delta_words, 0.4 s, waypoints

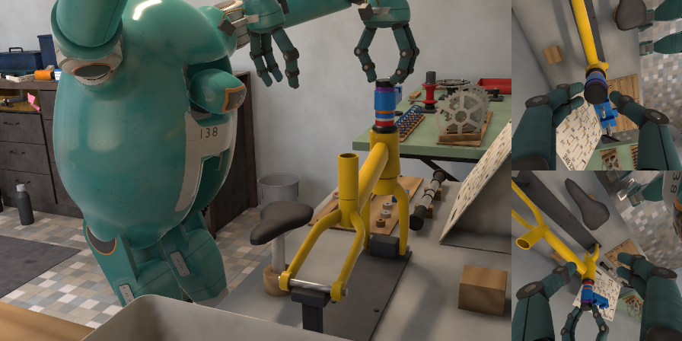R 40 130 964, 24 96 12, -44 0 90, 58, tips 0 -38 145, 12 37 147, -12 37 147. L 234 143 1013, -1 100 -1, -71 0 70, 36, tips 0 27 145, 12 -26 146, -12 -26 147. Base. Camera 522, -2 30 95, 100 6 0

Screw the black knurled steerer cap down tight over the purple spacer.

R right 0 close 1t500501500i500500500m500500500 L up 2 near 1 ccw 51 open 1t500500500i500499500m500500500 B500500500
